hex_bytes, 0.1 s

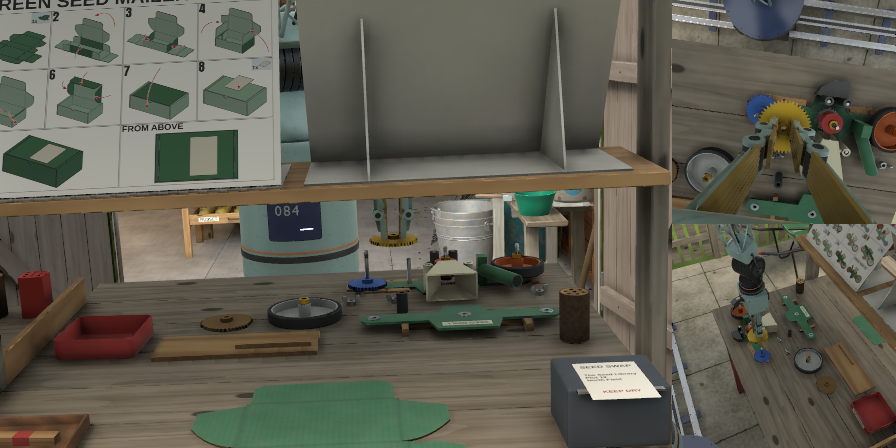R 87 390 1821, -2 100 -1, 100 2 -3, 20. Camera 1363, -1 21 98, 100 5 0

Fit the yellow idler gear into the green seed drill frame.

81884F829800800800FF6
